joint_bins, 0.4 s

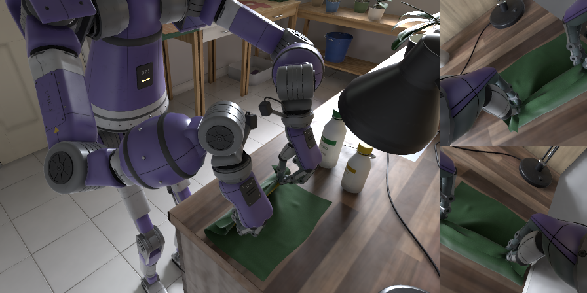R joints 57 20 -34 98 34 -103 39, 488 -99 211, -37 7 -93, 93 1 -37, 0, tips 15 38 125, 24 51 126, 6 53 125, -10 43 58. L joints 78 31 -68 99 54 -89 63, 477 63 212, -38 -7 -92, -93 -2 38, 0, tips 15 -39 124, 24 -52 126, 6 -53 125, -10 -42 58. Torso joints 490. Base. Camera 730 -407 675, -56 58 -59, 71 70 0

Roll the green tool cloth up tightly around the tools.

130 127 128 123 128 130 126 91 128 120 128 128 140 128 127 135 128 128 126 133 130 124 128 117 128 131 122 89 128 136 128 127 120 127 127 120 128 128 128 131 128 128 128 128
